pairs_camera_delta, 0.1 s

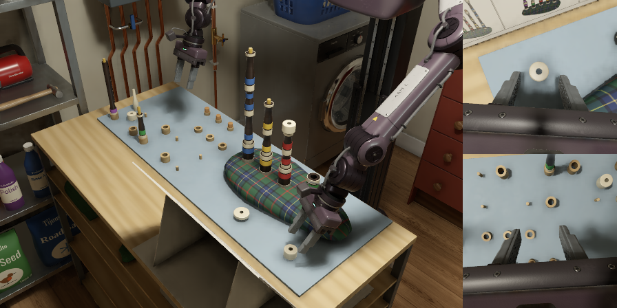R -155 -236 1493, -25 89 38, -67 -45 60, 56. L 163 206 1116, -46 77 44, -25 -58 77, 56. Base. Camera 903, 0 -80 -60

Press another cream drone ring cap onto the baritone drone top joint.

R: position x=+0 y=+0 z=+0 | L: position x=-2 y=+5 z=+3 rotation rx=-0.3 ry=+0.0 rz=+0.0 | base forward=+0 left=+0 turn_left=+0.0
